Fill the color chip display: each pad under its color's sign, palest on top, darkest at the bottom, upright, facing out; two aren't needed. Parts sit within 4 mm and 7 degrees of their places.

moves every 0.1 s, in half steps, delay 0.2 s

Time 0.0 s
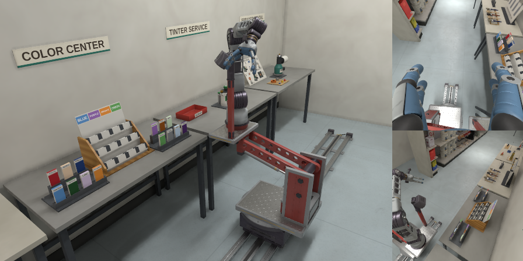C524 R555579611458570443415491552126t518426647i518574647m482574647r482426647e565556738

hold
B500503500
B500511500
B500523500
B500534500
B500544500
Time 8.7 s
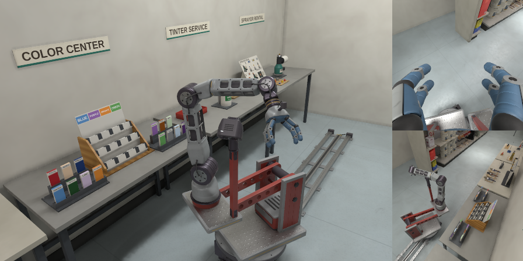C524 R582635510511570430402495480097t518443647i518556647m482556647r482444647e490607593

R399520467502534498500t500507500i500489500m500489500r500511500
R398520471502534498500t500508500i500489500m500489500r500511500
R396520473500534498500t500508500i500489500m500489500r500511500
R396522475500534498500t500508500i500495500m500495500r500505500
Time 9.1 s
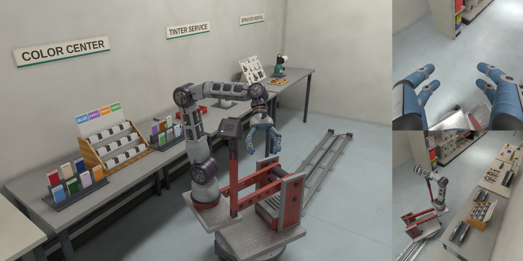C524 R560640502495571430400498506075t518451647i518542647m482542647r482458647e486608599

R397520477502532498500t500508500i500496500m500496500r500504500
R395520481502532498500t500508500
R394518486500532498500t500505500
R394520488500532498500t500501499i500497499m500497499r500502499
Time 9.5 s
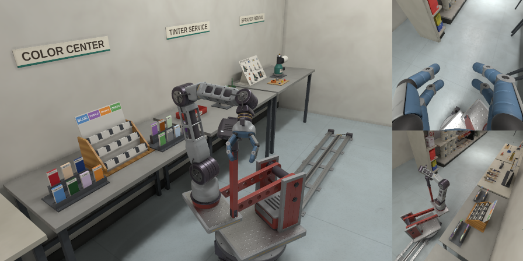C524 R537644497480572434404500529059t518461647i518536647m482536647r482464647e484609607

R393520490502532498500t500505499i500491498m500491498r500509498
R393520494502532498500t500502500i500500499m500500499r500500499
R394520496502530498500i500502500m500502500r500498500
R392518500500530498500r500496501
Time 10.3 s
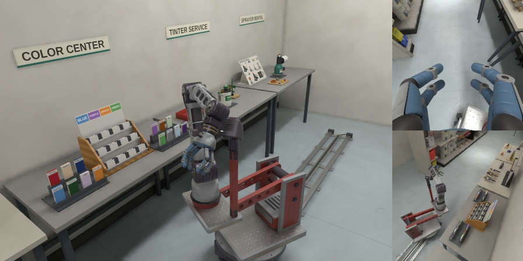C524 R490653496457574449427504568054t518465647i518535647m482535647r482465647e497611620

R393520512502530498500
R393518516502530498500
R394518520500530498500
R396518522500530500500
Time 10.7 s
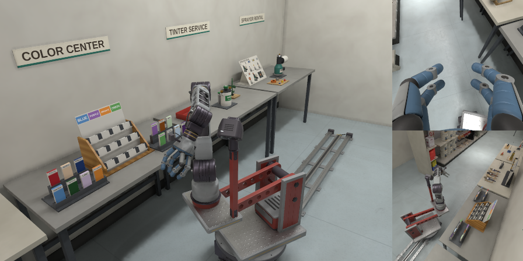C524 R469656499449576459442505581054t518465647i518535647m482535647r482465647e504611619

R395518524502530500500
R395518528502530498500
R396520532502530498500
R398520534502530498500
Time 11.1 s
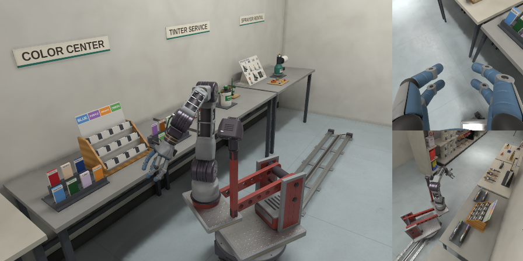C524 R446660504443577472461505592054t518465647i518535647m482535647r482465647e512609613

R399520536502530498500
R399518540502530500500
R400518542502530500500
R402520545502530498500
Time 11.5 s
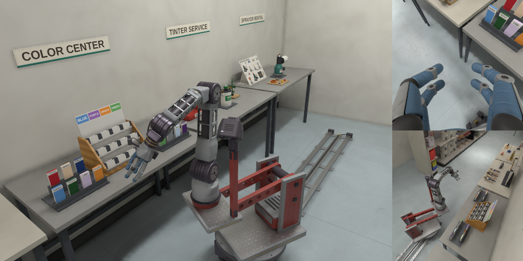C524 R422665514440579487485505599054t518465647i518535647m482535647r482465647e513607599

R403520547502530498500
R405520551502530500500
R406520553502530500500
R408520556502532498500
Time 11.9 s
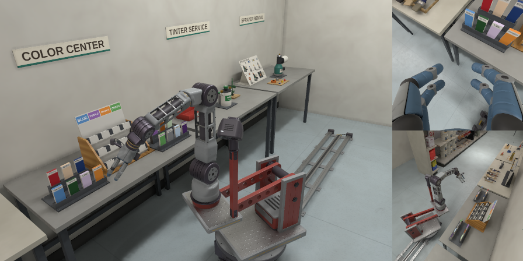C524 R401669525441580501508504600054t518465647i518535647m482535647r482465647e506605589

R409520558502532498500
R411520562502532498500
R414522566502532498500
R417522569502532498500
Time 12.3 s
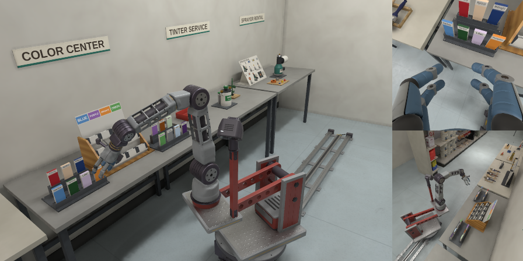C524 R384673537444582514528503596054t518465647i518535647m482535647r482465647e498606582

R419524571502532500500
R423530572502534500500
R429536569502532498500
R441548557502522498500
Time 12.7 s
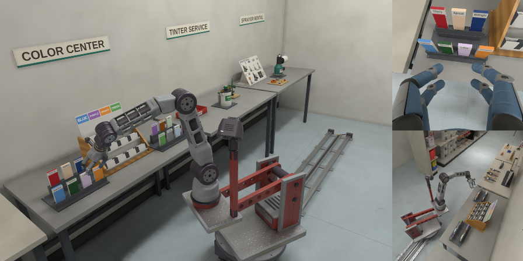C524 R366678552451583527550502587054t518465647i518535647m482535647r482465647e483608576

R455556542502510500500
R470550527
R483538517
R493522507
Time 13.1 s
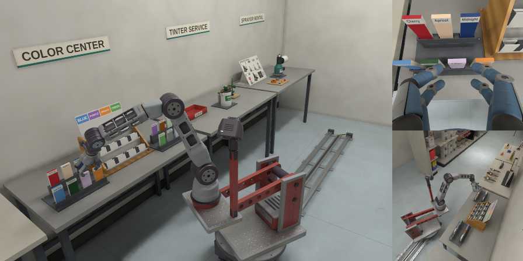C524 R354690564456583534561500579054t518465647i518535647m482535647r482465647e468613573

R498510502
R498502500
hold
hold
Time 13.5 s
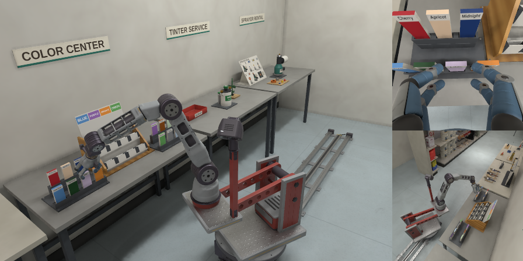C524 R353693565456583534561500579054t518465647i518535647m482535647r482465647e466613573

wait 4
R502500498
hold
hold
hold
R494516501
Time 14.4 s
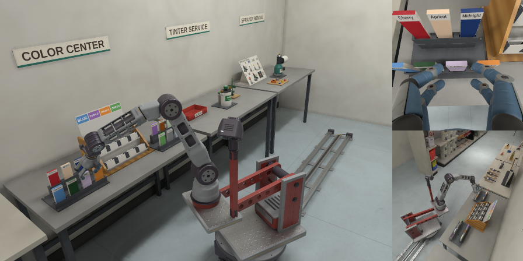C524 R353693565456583534561500579054t518465647i518535647m482535647r482465647e466613573

R488530502
R487536504
R491528506
R493520505
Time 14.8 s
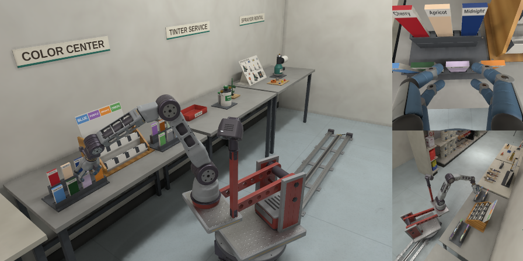C524 R351698565456583534561500579054t518465647i518535647m482535647r482465647e463615573

R496514503
R498508500
hold
hold
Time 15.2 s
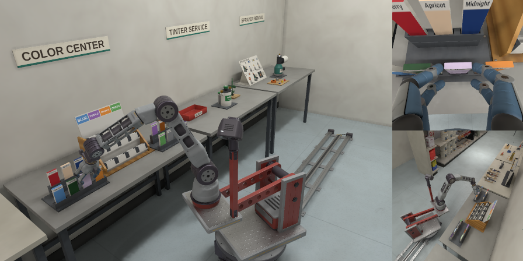C524 R350701566456583534561500579054t518465647i518535647m482535647r482465647e462615572

Rt500502500i500498500m500498500r500502500
Rt500505500i500495500m500495500r500505500
R500500500498502498500t500509500i500491500m500491500r500508500
Rt500510500i500489500m500489500r500511500
Rt500500499i500500499m500488500r500512500
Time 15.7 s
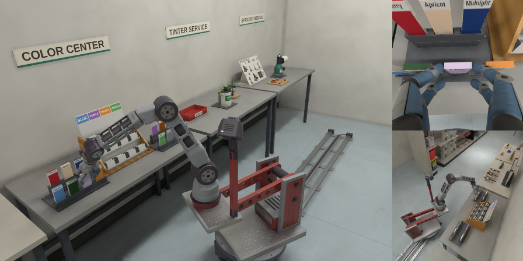C524 R350701566456583534561500579048t518468647i518533647m482532647r482468647e462615572

R500500500t500507498i500489497m500493498r500507498
Rt500520493i500471490m500478491r500521491
R500496500500500498500t500532487i500456480m500466480r500534481
R500478500t500535485i500453477m500467480r500532481
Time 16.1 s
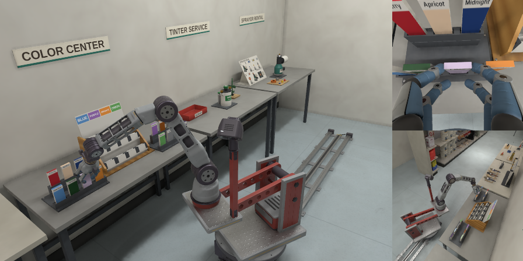C524 R350701566457584534562500579046t518470647i518532647m482519646r482480645e461615572

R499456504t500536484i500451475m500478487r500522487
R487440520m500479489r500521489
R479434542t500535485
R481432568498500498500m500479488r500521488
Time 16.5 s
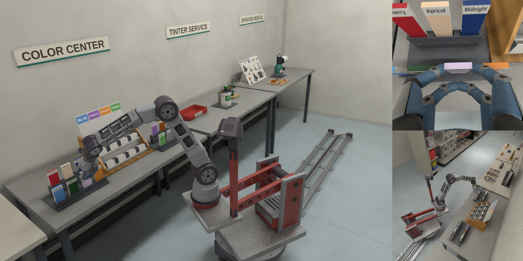C524 R350697566457584534562500579043t518472646i518531646m482504638r482495639e462615573

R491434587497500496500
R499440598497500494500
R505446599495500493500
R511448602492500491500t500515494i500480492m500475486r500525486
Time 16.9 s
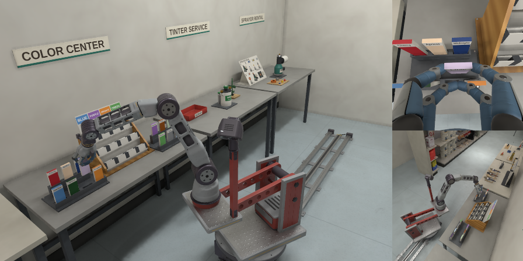C524 R347681582459585532562500579013t518486642i518514642m482505640r482495640e465613580

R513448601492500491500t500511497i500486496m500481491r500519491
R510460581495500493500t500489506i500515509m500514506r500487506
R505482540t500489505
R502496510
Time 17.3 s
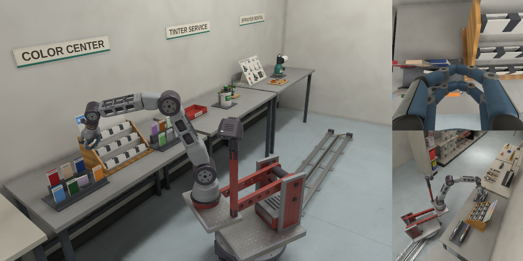C524 R349670603464589527562501579000t518493642i518503640m482505642r482494641e466612587

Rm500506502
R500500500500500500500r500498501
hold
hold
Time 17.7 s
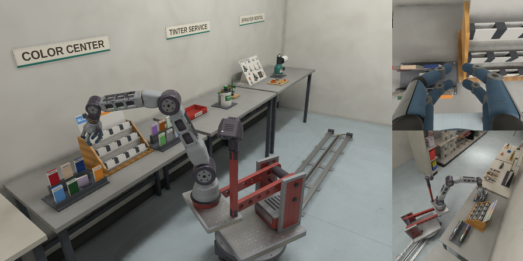C524 R349669606465590527562500579019t518482646i518517646m482518646r482482646e466612587

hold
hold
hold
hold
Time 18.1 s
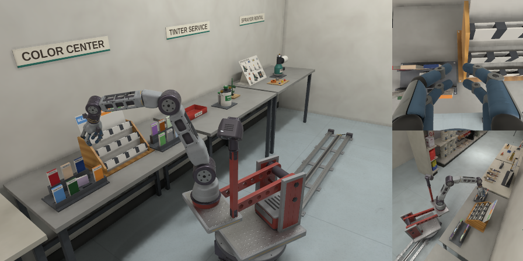C524 R349669606465590527562500579019t518482647i518518646m482518647r482482647e466612587

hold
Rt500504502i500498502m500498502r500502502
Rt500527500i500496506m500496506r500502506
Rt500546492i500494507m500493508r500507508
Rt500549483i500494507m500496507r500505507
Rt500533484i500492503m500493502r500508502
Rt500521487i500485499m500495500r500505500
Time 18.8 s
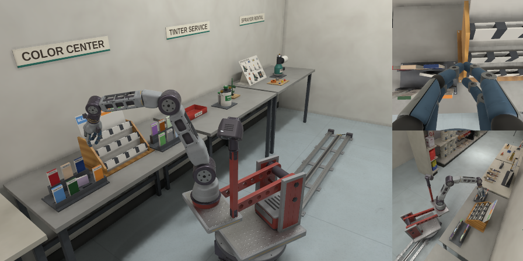C524 R349669606465590527562500579000t518512648i518521654m482516654r482483655e466612587

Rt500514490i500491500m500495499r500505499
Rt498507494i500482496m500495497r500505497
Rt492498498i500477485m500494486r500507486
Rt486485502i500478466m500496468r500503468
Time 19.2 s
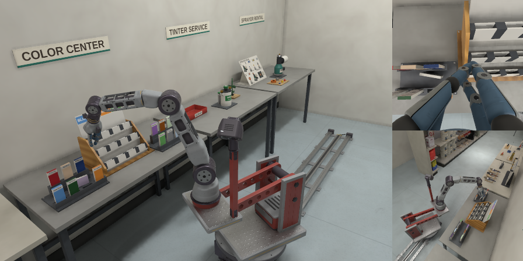C524 R349669606465590527562500579000t518521645i518531658m482508655r482491655e466612587

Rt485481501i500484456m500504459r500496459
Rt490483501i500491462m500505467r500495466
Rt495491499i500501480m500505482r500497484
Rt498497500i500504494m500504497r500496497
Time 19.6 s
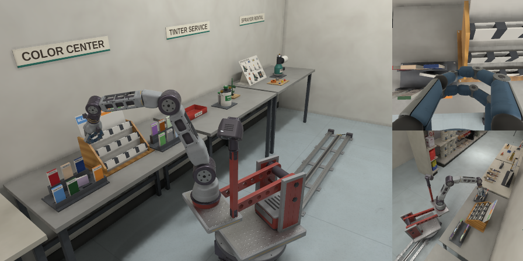C524 R349669606465590527562500579000t502502646i518509616m482508615r482492615e466612587

Rt500500499i500502498m500502498r500498498
Rt506486506i500494503r500499497
Rt512485505i500494503m500500498
Rt511485504i500501505
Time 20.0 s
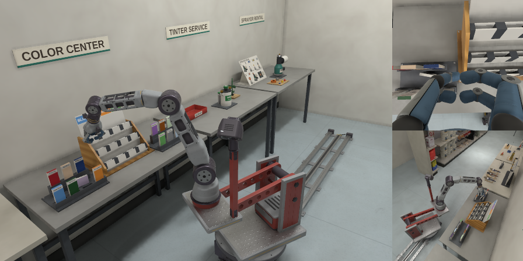C524 R349669606465590527562500579000t501499646i518512610m482511610r482489610e466612587

Rt511484502i500511508
Rt508481502i500511507
Rt505481501i500508506
Rt502481499i500505505
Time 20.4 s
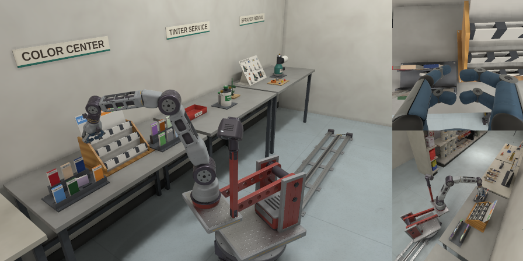C524 R349669606465590527562500579021t515477652i518514618m482511609r482489608e466612587

Rt501482498i500504505
Rt500482497i500504505
Rt500482496i500504505
Rt500486496i500504504
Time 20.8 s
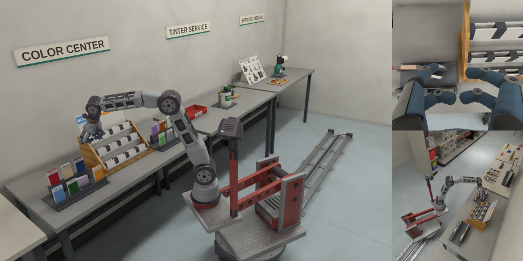C524 R349669606465590527562500579056t518450651i518522625m482511609r482489608e466612587

Ri500504504
Ri500504504
Rt500500499i500504504
Ri500504504
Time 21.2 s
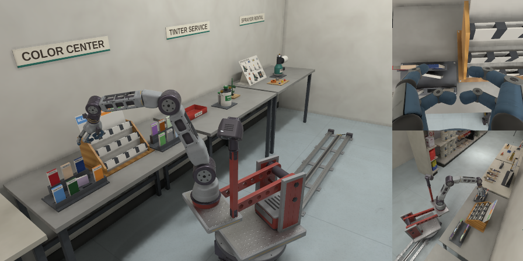C524 R349669606465590527562500579074t518436647i518526630m482511609r482489608e466612587

Ri500504504
R500500502t500501500i500504504
Ri500504504
Rt500501500i500505503
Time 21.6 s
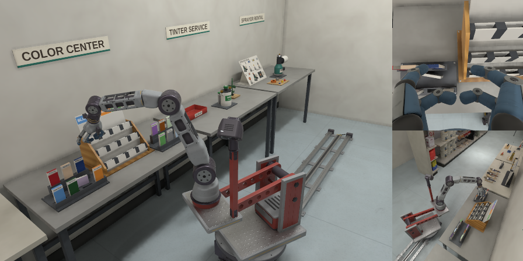C524 R349669606465590527562500579079t518437646i518531635m482511609r482489608e466612587

Ri500505503
Ri500505503
R499492492i500505503
R499480480498502498500t500501500i500505503
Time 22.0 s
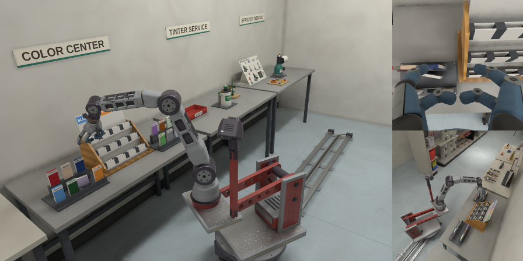C524 R349669607465590527562500579084t518438646i518537639m482511609r482489608e466612587

R495478460495506495500i500505502
R489492437493510493500i500506502
R479514423492512491500i500506502
R470540420492514489500i500506502
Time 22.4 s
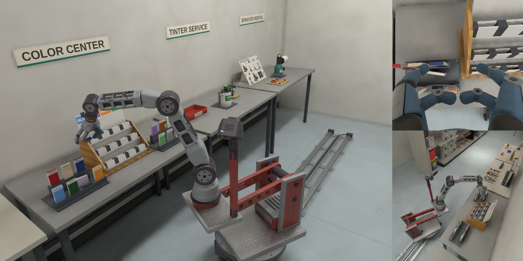C524 R348665598469591525565501576090t518438646i518545643m482511609r482489608e462614585

R465564427490514490500i500506502
R463578439490512492500i500506501
R463586452493510493500i500506501
R463590460493508493500i500506501
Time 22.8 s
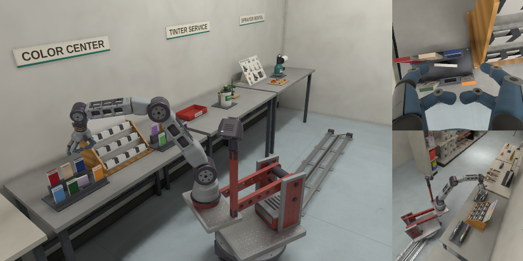C524 R342677583478595522572501569098t518438646i518553646m482511609r482489608e450621580

R466588469495506495500i500506501
R475582484498504498500i500506501
R486568492498502500500i500506500
R495548497
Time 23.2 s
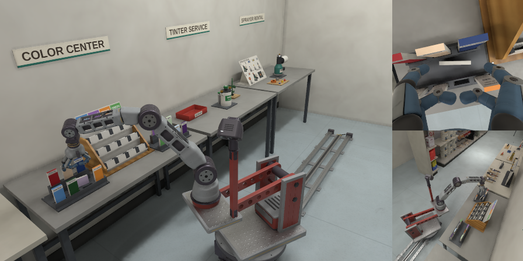C524 R335694576483596520575500566105t518438646i518560647m482511609r482489608e441627577

R500530500i500502500
R500514502
R500506502
R500502500
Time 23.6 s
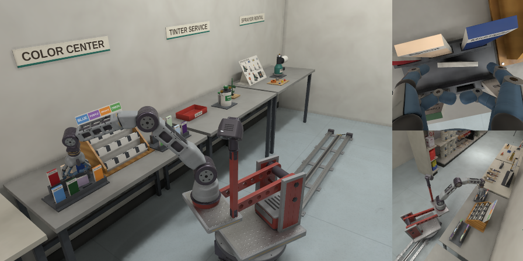C524 R334704576483597519576501566110t518439646i518564647m482511609r482489608e438629577

hold
hold
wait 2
R496514499
R494528499500500498500
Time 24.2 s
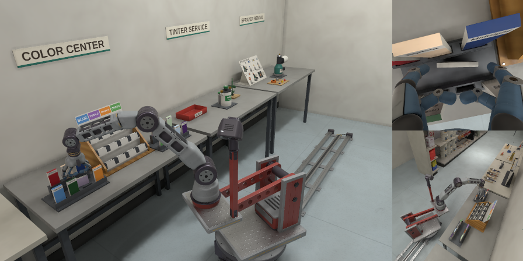C524 R334704576482597519576501566110t518439646i518565647m482511609r482489608e438629577

R496536499
R498532500
R500528500
R500524500
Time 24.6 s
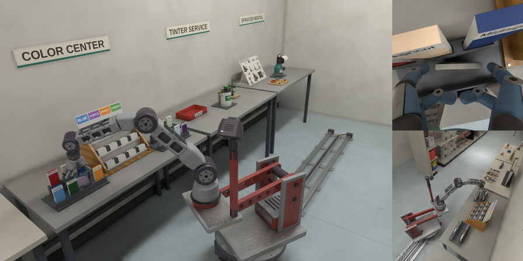C524 R333710575483597519576500566110t518439646i518565647m482511609r482489608e436631577

R500514500
R500510500
hold
hold
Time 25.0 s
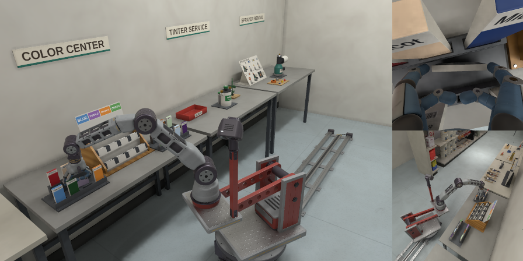C524 R333714575483597519576500566110t518439646i518565647m482511609r482489608e435632577

hold
Rt500504500i500488501
Rt500506501i500482503
Rt500506501i500483502
Rt500504500i500483501
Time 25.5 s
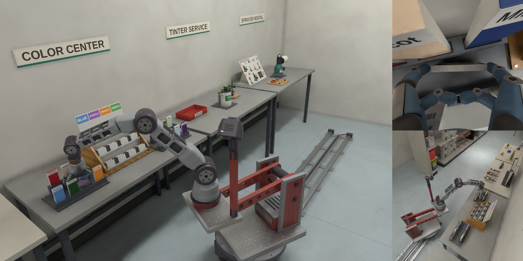C524 R333714575483597519576500566098t518442647i518556648m482511609r482489608e435632577

Rt500503499i500481500
Ri500481500
Ri500481500
Ri500481499
